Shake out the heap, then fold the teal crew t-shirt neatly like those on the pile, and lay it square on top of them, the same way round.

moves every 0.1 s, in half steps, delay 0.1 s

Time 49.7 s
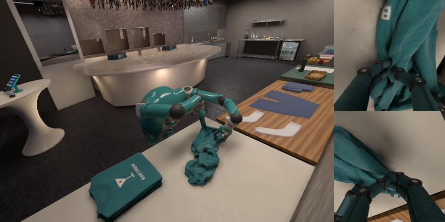C528 R562672502521597488504512599000t500496646i512504647m488503647e506609449 L579686470460590517418457536000t500508646i512496647m488495647e609638534

hold
L497500501
hold
L500500500
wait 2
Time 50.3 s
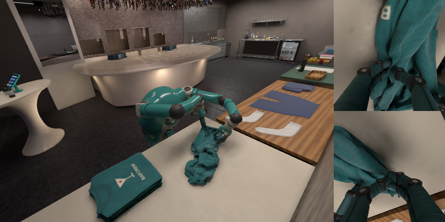C528 R562672502521597488504512599000t500496646i512504647m488503647e506609449 L579686470460590517418457536000t500508646i512496647m488495647e609638534

hold
L504490500501498498500
L510478498500496496500
L515466496499494493500
L518460495500492491500
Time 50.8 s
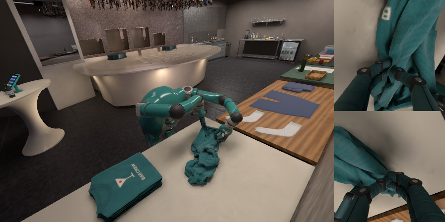C528 R562672502521597488504512599000t500496646i512504647m488503647e506609449 L580683470462591517416458535000t500508646i512496647m488495647e610635534

L522462490500486489500
L525470489500482485500
L525476487500478485500
L524478486500476485500
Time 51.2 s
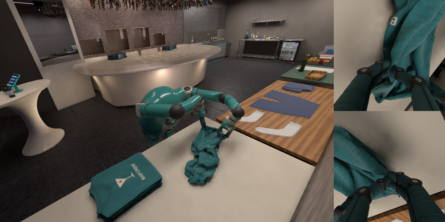C528 R562672502521597488504512599000t500496646i512504647m488503647e506609449 L585676467469594513409467525000t500508646i512496647m488495647e610630534

L527480483499476482500
L527482483499476482500
L528484482498476484500
L529488480498476484500
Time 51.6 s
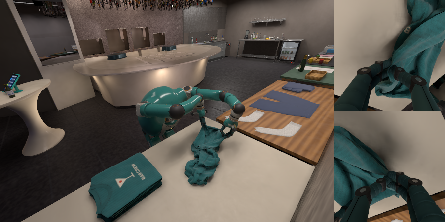C528 R562672502521597488504512599000t500496646i512504647m488503647e506609449 L591671464479597507403478507000t500508646i512496647m488495647e609626533

L528490477499476482500
L528494475501476483500
L522496479499480487500
L517498486500486491500
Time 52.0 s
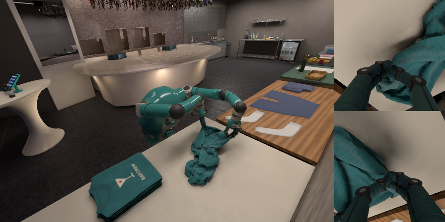C528 R562672502520597488504512599000t500496646i512504647m488503647e506609449 L598670459490599504401490489000t500508646i512496647m488495647e607623530

hold
hold
hold
hold
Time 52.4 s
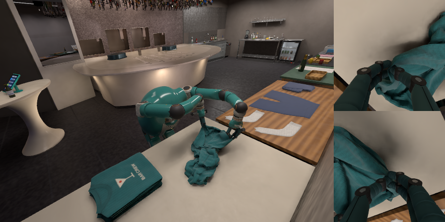C528 R562672502521597488504512599000t500496646i512504647m488503647e506609449 L599670457492600504401493485000t500508646i512496647m488495647e607623529

hold
hold
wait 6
R497488501499506497500 L507490488495496498500
R493476501501512494500 L516480474487492494500
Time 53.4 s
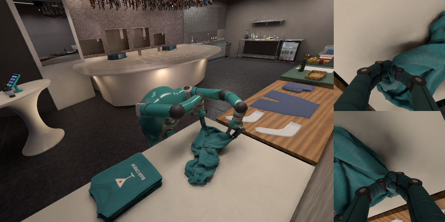C528 R562672502521597487505512599000t500496646i512504647m488503647e506608449 L599669457492600503401493485000t500508646i512496647m488495647e606622529

R489464500501518492500 L524468460480490491500
R486456498503522493500e486468498 L528462451476488490500
R484452497504524491500e480462496 L525456448474486489500
R482450496503526488500 L523454447473484486500
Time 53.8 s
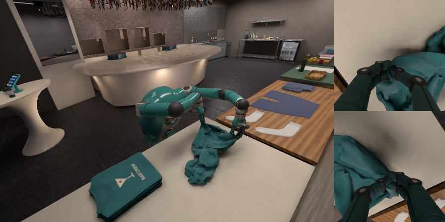C528 R559664501524596486519510598000t500496646i512504647m488503647e503602448 L605662448499599488403496478000t500508646i512496647m488495647e605619528

R481448494502526490500m500479488 L519454447473484486500
R479448493504526491500 L513454451473486488500
R478448490502526490500 L506452457471486487500
R476448490502524490500 L497450462471486487500
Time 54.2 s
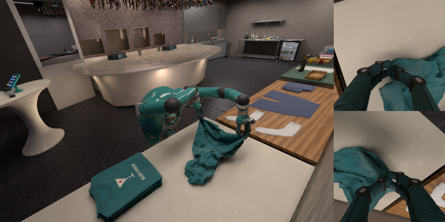C528 R555652500529594483539505592000t500496646i512504647m488502646e498595447 L608652436510594469406499467000t500508646i512496647m488495647e604615527

R474444489500520489500 L489446467473488492500
R473440486497516488500 L481446468476492496500
R470438483494514489500 L475442467476496500500
R468438479492510488500 L471440466477500503500
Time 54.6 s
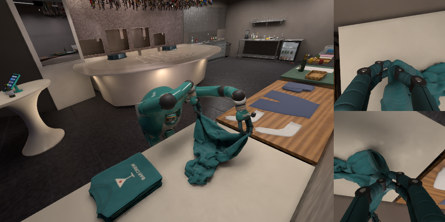C528 R550640497535591477551502586000t500496646i512504647m488502646e491587446 L606640428518586452408497460000t500508646i512496647m488495647e603612527

R466440478492508488500e452460494 L471442466479500504500
R465440476491508490500e450460495 L470444465479500502500
R464440473491508490500 L468442464479500502500
R462442472493508490500 L469442462481500505500
